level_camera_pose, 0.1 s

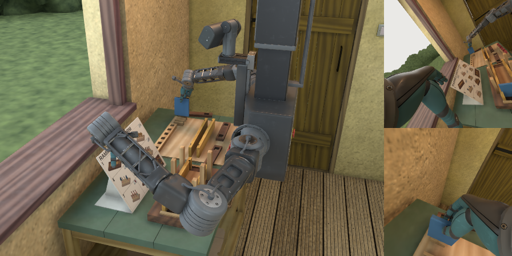R -55 950 2193, -29 95 8, 27 0 96, 7, tips 15 35 124, 24 57 125, 6 57 125, -10 41 57. L -260 671 1124, -6 96 26, 22 26 -94, 96, tips 15 12 123, 21 -106 124, 4 -106 125, -13 -107 122. Base. Camera 1104, 0 46 89, 100 0 0
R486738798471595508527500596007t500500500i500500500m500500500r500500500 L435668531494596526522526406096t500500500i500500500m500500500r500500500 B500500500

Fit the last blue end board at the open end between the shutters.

R487731789470595504516500599000t501514495i498493497m500493497r500500499
